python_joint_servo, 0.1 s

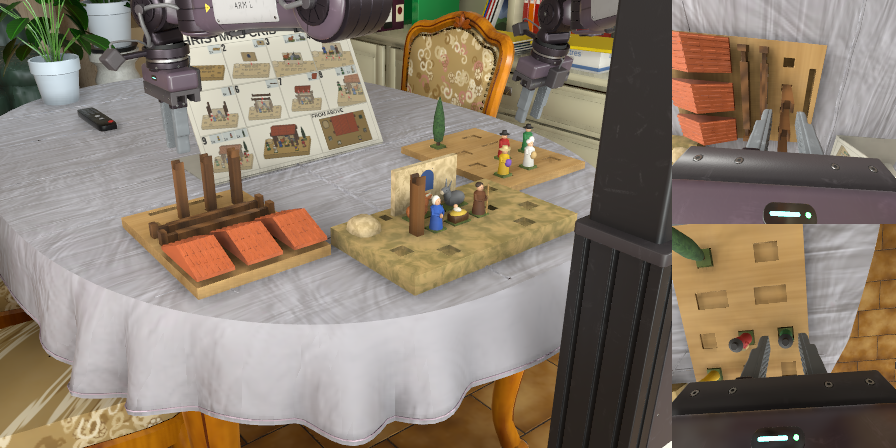R joints -9 -4 34 90 -25 -66 -10, 396 -386 864, 26 0 -97, -2 -100 0, 35. L joints 15 2 8 72 18 -88 63, 519 312 918, -1 0 -100, 100 -1 -1, 28. Torso joints 945. Base. Camera -487 718 1252, 74 -52 -42, -58 -81 -2
right.servo_j([-0.160, -0.073, 0.599, 1.574, -0.432, -1.145, -0.166])
right.gripper.move(0.035)
left.servo_j([0.270, 0.030, 0.147, 1.264, 0.314, -1.538, 1.094])
left.gripper.move(0.028)
torso.move(0.945)
base.move(0.000, 0.000, 0.000)

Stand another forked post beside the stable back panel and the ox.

right.servo_j([-0.161, -0.075, 0.601, 1.576, -0.434, -1.145, -0.166])
left.servo_j([0.286, 0.026, 0.162, 1.215, 0.307, -1.495, 1.089])
